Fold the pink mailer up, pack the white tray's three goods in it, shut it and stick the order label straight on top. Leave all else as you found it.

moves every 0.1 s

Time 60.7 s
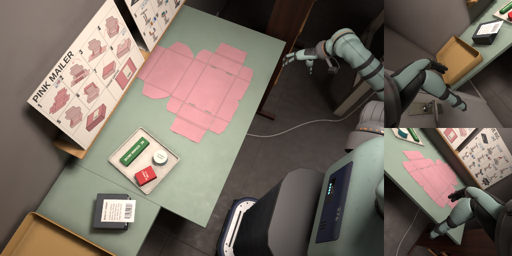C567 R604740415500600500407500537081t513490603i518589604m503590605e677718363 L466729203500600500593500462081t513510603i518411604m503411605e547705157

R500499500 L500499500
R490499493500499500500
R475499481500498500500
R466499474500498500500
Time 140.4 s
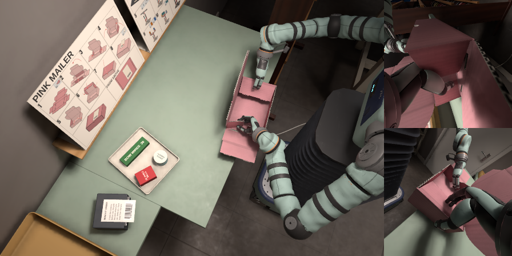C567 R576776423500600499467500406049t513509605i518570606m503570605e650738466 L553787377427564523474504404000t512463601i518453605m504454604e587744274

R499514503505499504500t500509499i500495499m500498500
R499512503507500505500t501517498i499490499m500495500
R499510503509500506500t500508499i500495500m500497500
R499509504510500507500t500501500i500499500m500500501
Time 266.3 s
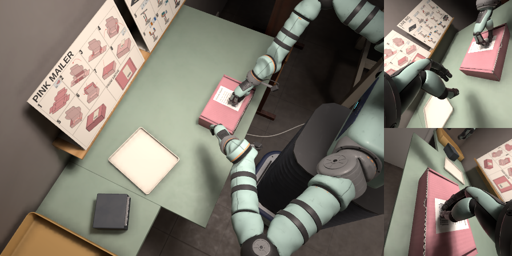C567 R552773398494600497411493455002t512532604i518547605m504547605e613678443 L528747348492599515547517414030t512482605i518439606m504440605e542684251

hold
hold
R501494500
R501483500t501500501
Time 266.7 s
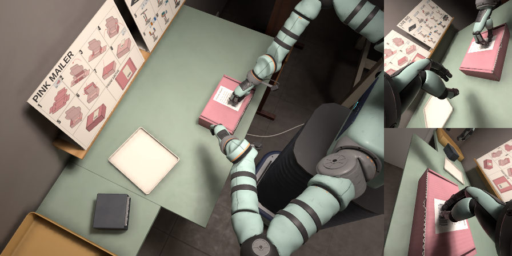C567 R552771398494600497411493456002t512532604i518547605m504547605e613677443 L528748348492599515547517414030t512482605i518439606m504440605e542684251

R504469500t501500500
R509461502t500498500i500502501m500502501
R518468512500505501500
R526480523500509501500t500497500i500503500m500503500
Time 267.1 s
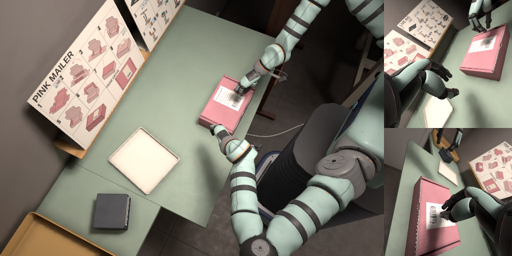C567 R557758401492600497409492460005t513531605i518548606m504548606e619664445 L528747348492598515547517414030t512482605i518439606m504440605e542684251

R531487531499511501500t500497500
R532491534499512502500m500502500e537495526
R533493534500513502500t500497500i500503500m500503500e538497523
R533493533500513501500
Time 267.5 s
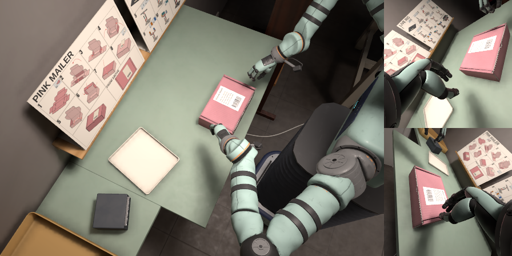C567 R570754416489599498403489478011t513528605i518551605m504551605e636662457 L528748348492599515547517414030t512482605i518439606m504440605e542684251

R533493533500512501500t500496500i500504500m500504500
R533493534500512501500t500498500i500502500m500502500
R533493534500513502500t500496500i500504500m500504500
R533492534500513502500i500502500m500502500e548499509
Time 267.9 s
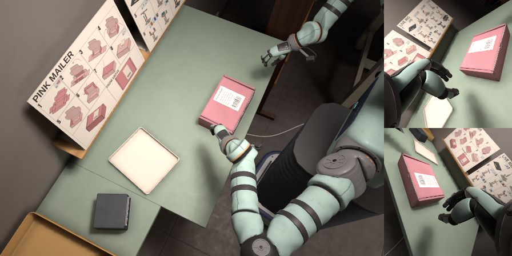C567 R584751431486599500401486497018t513524605i518555605m504555605e657663464 L528747348492599515547517414030t512482605i518439606m504440605e543684251

R533493534500512501500t500495500i500505500m500504500e551500506
R533493533499512501500t500498500i500502500m500502500e554506503
R533493533499513502500t500496500i500505500m500505500e556510499
R530492531500512502500i500503500e549508494
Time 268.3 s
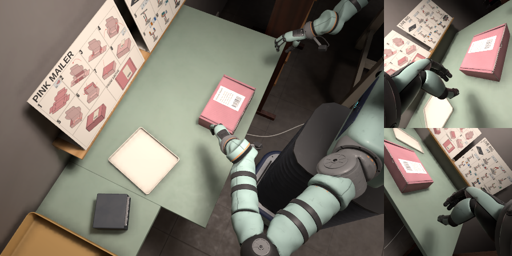C567 R599748446483599502403483516026t512520605i518559605m504559605e681665465 L528747348492599515547517414030t512482605i518439606m504440605e542684251

R519495518t500497500e529504495
R506498505501502500500m500501500
hold
hold
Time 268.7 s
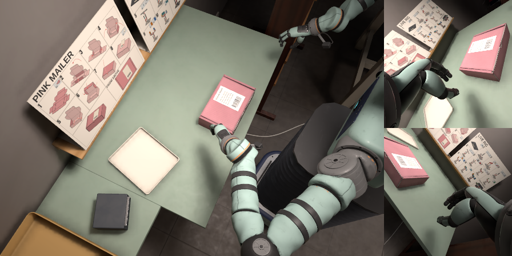C567 R601747449483598503403482519030t512518605i518560605m504561605e689666464 L528748348492599515547517414030t512482605i518439606m504440605e542684251

hold
hold
hold
hold
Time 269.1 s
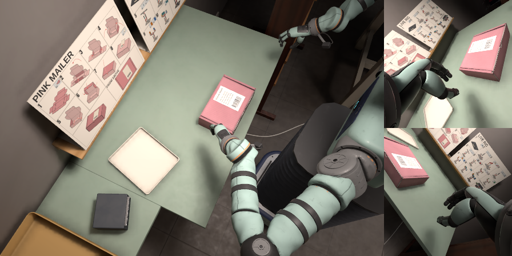C567 R602747449483598504403482519030t512518605i518560605m504561605e689666464 L528747348492599515547517414030t512482605i518439606m504440605e542684251

hold
hold
hold
hold
hold
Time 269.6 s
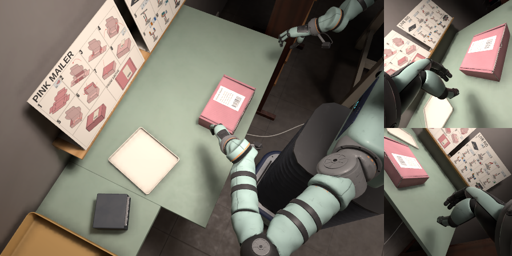C567 R601747449483598504403482519030t512518605i518560605m504561605e689666464 L528747348492599515547517414030t512482605i518439606m504440605e542684251

hold
hold
hold
hold
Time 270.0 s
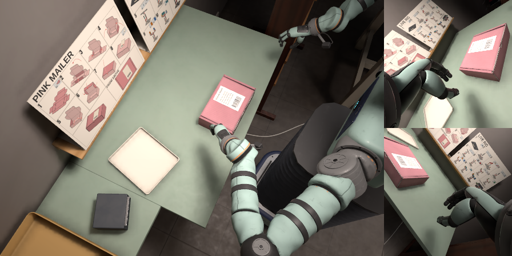C567 R601747449483598504403482519030t512518605i518560605m504561605e689666464 L528747348492599515547517414030t512482605i518439606m504440605e542684251

done
